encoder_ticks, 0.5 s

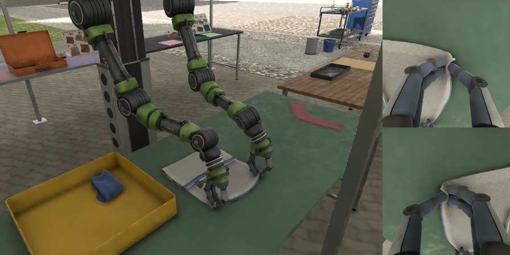R joints -8 24 64 -14 -50 -158, 674 -153 16, 0 0 -100, -99 15 0, 0, tips 0 -6 141, 12 10 144, -12 9 144. L joints -15 27 59 -18 -50 -151, 680 93 18, 0 0 -100, 99 13 0, 3, tips 0 11 147, 12 -9 146, -12 -8 146. Torso joints 676. Base. Camera 1155 -709 705, -65 60 -47, 69 73 -3
1953,2319,2779,1891,1481,252,0,0,-6,141,12,10,144,-12,9,144,1883,2358,2721,1838,1482,335,3,0,11,147,12,-9,146,-12,-8,146,676,0,0,2048

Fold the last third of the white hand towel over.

1951,2317,2777,1890,1481,254,0,0,6,135,12,-2,139,-12,-2,139,1882,2355,2718,1837,1484,337,0,0,8,145,12,-3,146,-12,-4,147,675,0,0,2048
